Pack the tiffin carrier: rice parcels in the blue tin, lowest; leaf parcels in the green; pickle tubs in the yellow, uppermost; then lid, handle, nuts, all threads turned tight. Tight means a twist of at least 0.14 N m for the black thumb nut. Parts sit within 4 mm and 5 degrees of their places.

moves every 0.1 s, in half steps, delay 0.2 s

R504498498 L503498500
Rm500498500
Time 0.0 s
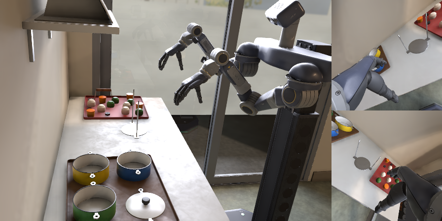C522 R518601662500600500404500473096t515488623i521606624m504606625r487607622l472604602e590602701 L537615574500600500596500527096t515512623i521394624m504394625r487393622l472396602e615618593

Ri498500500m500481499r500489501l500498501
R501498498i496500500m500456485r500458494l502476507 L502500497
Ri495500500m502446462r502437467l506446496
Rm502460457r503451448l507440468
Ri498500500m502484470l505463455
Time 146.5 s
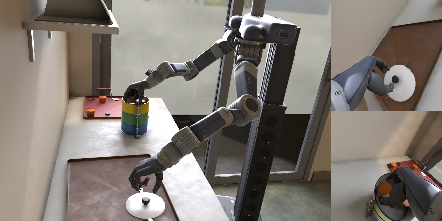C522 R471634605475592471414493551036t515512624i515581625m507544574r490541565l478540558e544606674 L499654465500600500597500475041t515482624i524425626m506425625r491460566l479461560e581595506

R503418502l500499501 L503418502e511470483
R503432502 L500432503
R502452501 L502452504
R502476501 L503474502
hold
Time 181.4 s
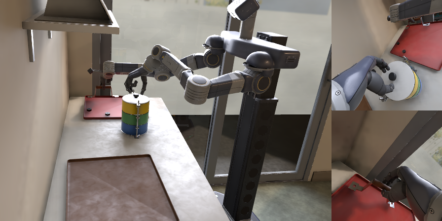C522 R417650709490595529473469591012t515532624i524559626m507561625r490540561l479539555e507613685 L476619608499600501596501471043t515482624i524424626m507425625r490459565l479461559e542588534

R522432416500466500500e509506512 L519494391507496498500
R527442412500466500500 L521502392506496499500
R530448412500464500500t503515495r500501498l500501498 L521504392504498498500
R533452412500464500500 L519506393505498496500
R536456411500464500500 L519508393505498496500
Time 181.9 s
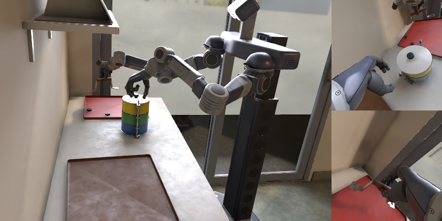C522 R421632689482595525447469579012t515532624i524559626m506561625r490541558l479540553e511618691 L480616580500600506597501474043t515482624i524424626m507425625r490459566l479461560e556591516

R540458409500464500500i498491497r499501499e498500493 L519510393504498498500e559522467
R545460413500464500500e496496495 L519512393506496499500e558518471
R548462416500464500500 L519512393506496499500e554518476
R551464415498464499500 L519514393504498498500
R553466415500466497500 L518516395504498498500
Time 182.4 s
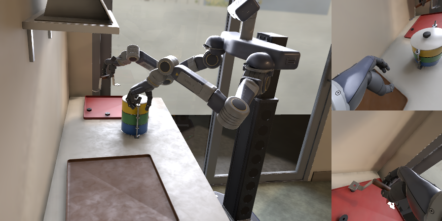C522 R431620664474595518423468555012t515532624i524559626m506560625r490542556l478541551e512620690 L485619551502599512597501476043t515482624i524424626m507425625r490459566l479461560e573599505

R557468417500466500500 L516516404504498498500
R561470421500464500500e495496484 L515514415504498498500e523506493
R564472423498464499500e494494485 L512510436503498500500
R568474426498464499500e493494479 L509506456501498498500
R571476428500464500500e493496477 L506504479
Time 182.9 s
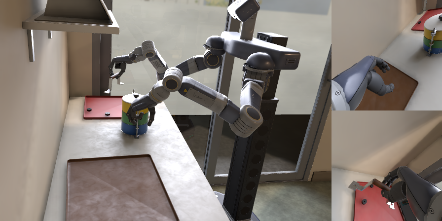C522 R446612640469595509409468526012t515532624i524559626m506560625r490542556l478541551e511620685 L489623523503599516598500478043t515482624i524424626m507425625r490459566l479461560e584603502

R573478432500466500500e494496475 L504500495
R573482438500466500500e495496474
R571486444500468500500e496498476
R562492457498474499500
R547496468500480497500
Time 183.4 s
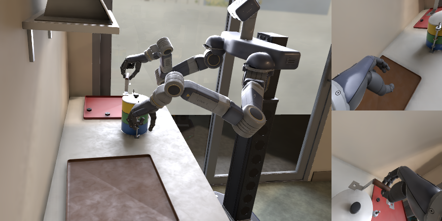C522 R465605620468595499405468495012t515532624i524559626m506560625r490542556l478541551e509619679 L490624517504598517598500479043t515482624i524424626m507425625r490459566l479461560e585603501

R531502483501488498500
R518504493500494500500
R508504499498496499500
hold
Rt504515496r500501500l500501500
